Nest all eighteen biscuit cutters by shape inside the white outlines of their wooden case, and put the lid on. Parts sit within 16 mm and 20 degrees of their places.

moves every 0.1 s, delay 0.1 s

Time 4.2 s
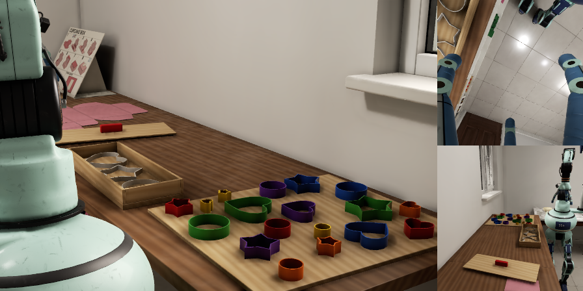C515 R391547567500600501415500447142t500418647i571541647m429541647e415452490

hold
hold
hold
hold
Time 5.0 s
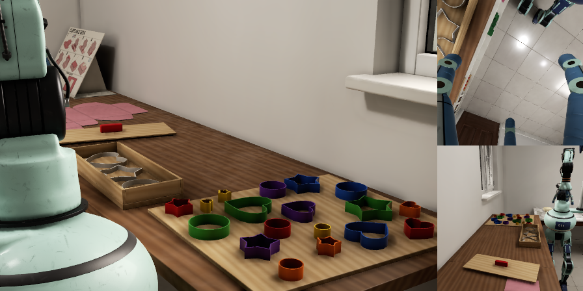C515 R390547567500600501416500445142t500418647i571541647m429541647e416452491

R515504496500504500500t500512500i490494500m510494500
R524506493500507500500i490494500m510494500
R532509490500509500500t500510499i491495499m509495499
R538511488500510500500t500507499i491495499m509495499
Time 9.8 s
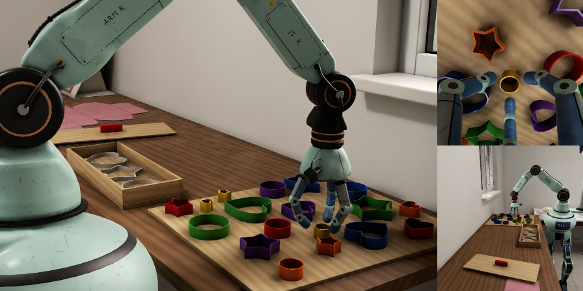C515 R547608523500600500444500583045t500469646i526515646m474515646e487484511

R500508500t500504500i496498500m504498500
R500504500
R500502500t500504500m504498500
Rt500504500i496498500m504498500
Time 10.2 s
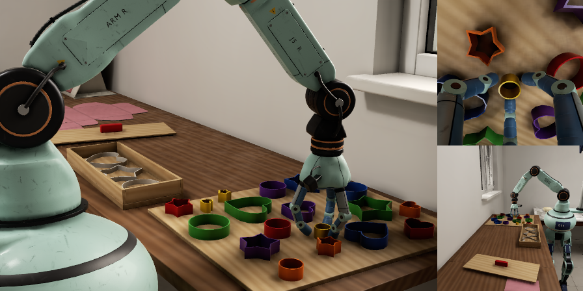C515 R547611523500600500444500583038t500473646i523514646m477513647e489486511

Rt500504500m504498500
Rt500504500i496498500m504497500
Rt500504500i496498500m504497500
R500498500t500502500i496498500m500499500
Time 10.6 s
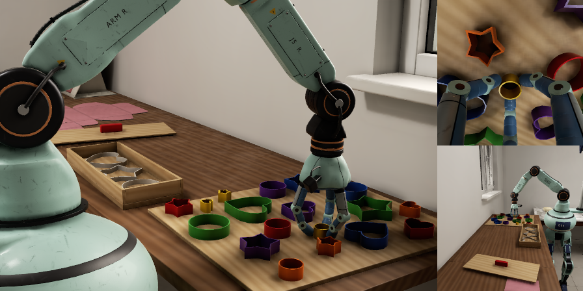C515 R547611523500600500444500583030t500477646i520512646m480511647e489486511

R499488500t500502499i497498499m504498498
R498477501t500505498i494496497m508496496
R491470506
R482468513
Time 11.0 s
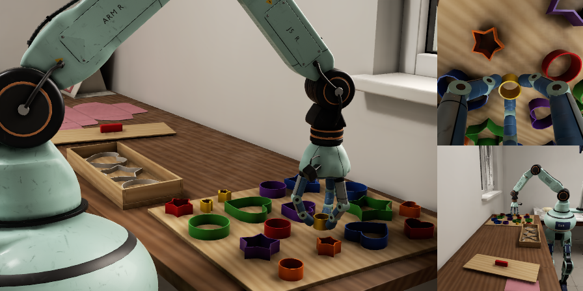C515 R546604524500600500444500583028t500478646i519511647m482511646e486483510

R470474522t500505498m506497498
R460483528
R453491532
R451497534
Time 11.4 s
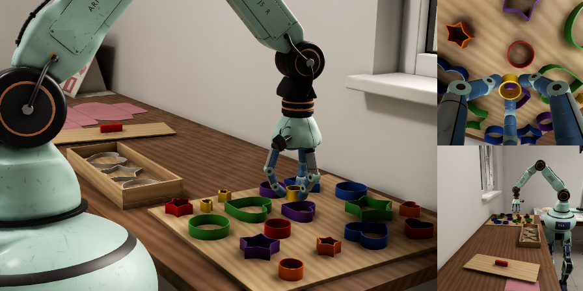C515 R532594534501600500444500583028t500478646i519511646m482511646e474473513

R450499534
R450500534
R450500534500500501500
R450500535
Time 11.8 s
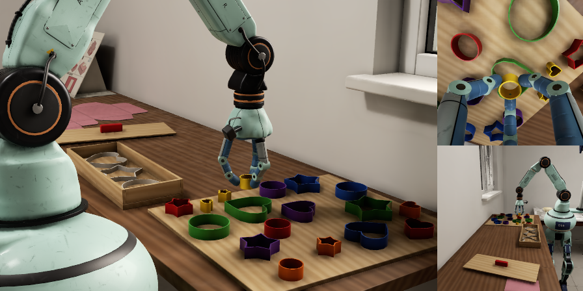C515 R509594549500600500444500583028t500478646i519511646m482511646e460468520

R450500535
R451500534500500501500
R451500534
R451500535
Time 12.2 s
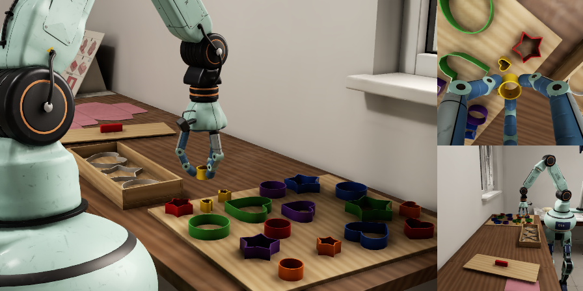C515 R487594564500600499444501583028t500478646i519511646m482511646e448466525

R450500535
R450500535
R454500533
R460500529
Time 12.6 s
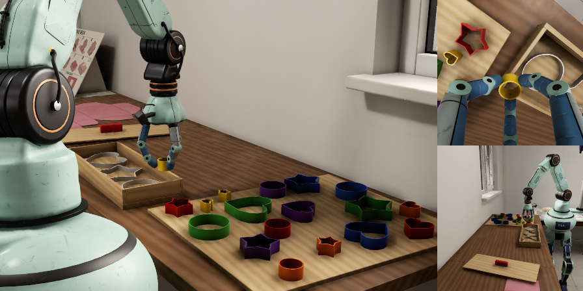C515 R467594577500600499445501583028t500478646i519511646m482511646e437466530

R470502522
R482503514
R492502506500500501500i494497497m505496498
R498501502
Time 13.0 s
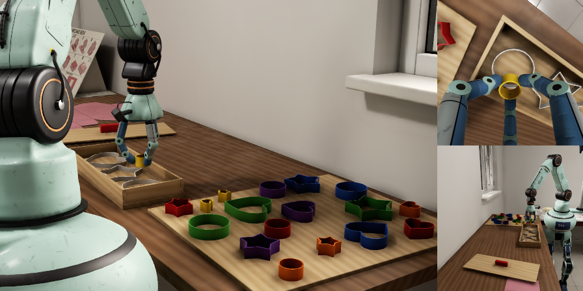C515 R453595587500600499444500583028t500478646i519511646m482511646e431468534

hold
hold
R499507502
R498513503
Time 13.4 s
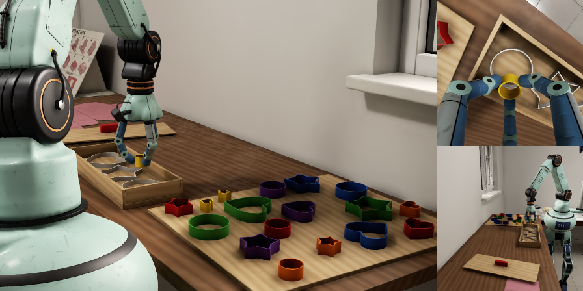C515 R453595587499600499445500583028t500478646i519511646m481510647e431468534

R498516502
R499516500500501499500
R500516499
R500516500500500500500
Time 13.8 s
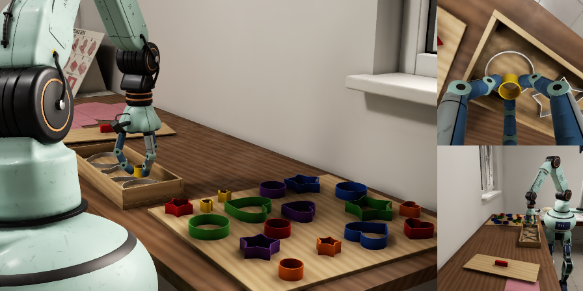C515 R452602588500600499445501584028t500478646i519511646m481510647e432471539

R500516500
R500515500
R500511500
R500506500t500504498i496497498m505498498
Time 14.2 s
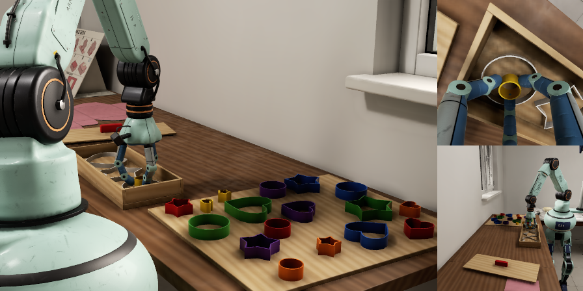C515 R453609588500600499445501583028t500478646i519511646m481510647e433475543

R500503500t500501499i499499499m502499499
Rt500499500i501501500m499500500
Rt500497500i502502500m497501500
Rt500497500i502502500
